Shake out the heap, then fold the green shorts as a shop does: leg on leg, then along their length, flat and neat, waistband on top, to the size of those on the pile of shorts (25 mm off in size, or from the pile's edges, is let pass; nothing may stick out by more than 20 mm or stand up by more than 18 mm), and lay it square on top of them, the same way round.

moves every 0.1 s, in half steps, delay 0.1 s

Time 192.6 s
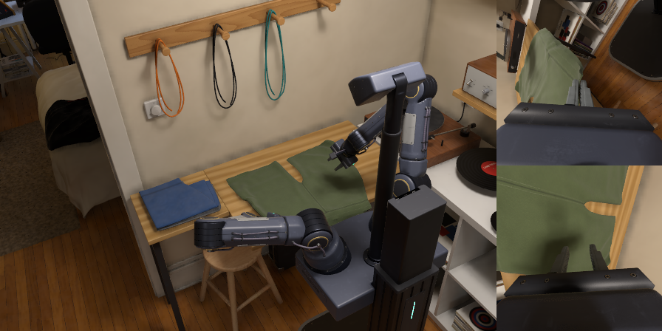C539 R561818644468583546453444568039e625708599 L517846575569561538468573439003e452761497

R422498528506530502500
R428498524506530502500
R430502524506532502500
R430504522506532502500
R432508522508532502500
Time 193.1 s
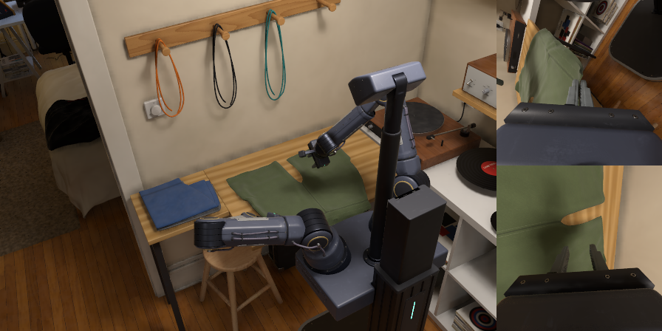C539 R541819651482580557475440576039e602714605 L517846575569561538468573439003e452761497

R432508520508532502500
R434510518506532500500
R434514518506532500500
R438516516506532502500
R444516512506530502500
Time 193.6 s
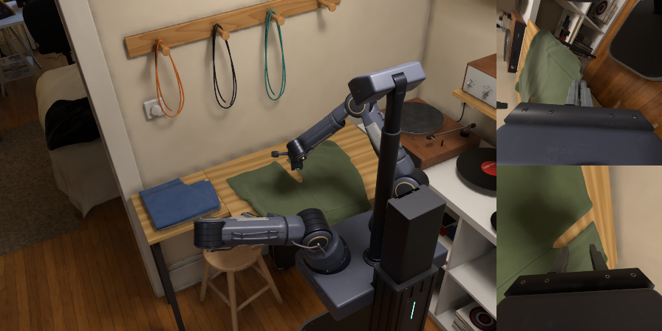C539 R521823656502576565501435576039e580726606 L517846575569561538468573439003e452761497

R452514508506524502500
R464512506504518502500
R476506504504512502500
hold
hold
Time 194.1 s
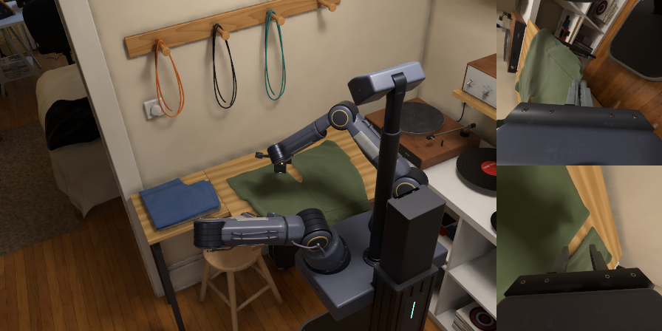C539 R513826657510574566511433573039e569735605 L517846575569561538468573439003e452761497

hold
R502500500
hold
L504498500
B500501500
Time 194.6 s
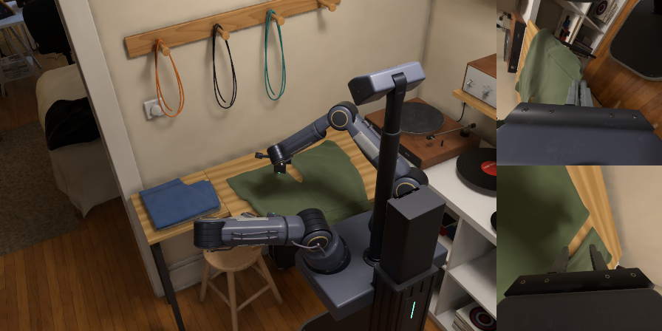C539 R513826657510574566511433573039e569735605 L517846575570561538468573439003e452761497

L506498502 B500503500
L508500502 B500504500
L512500504 B500505500
L514498504 B500506500
L514498504 B500507500
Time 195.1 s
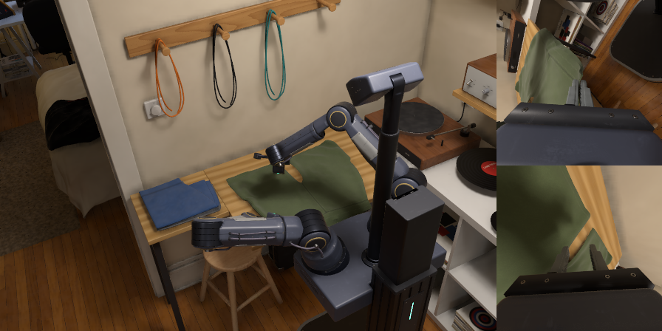C539 R511826656510574566511433573039e567735604 L517846575570561538468573439003e450761498

L516498506 B500508500
L518498508 B500509500
L520498508 B500510500
L522498508 B500511500
L522498510 B500512500
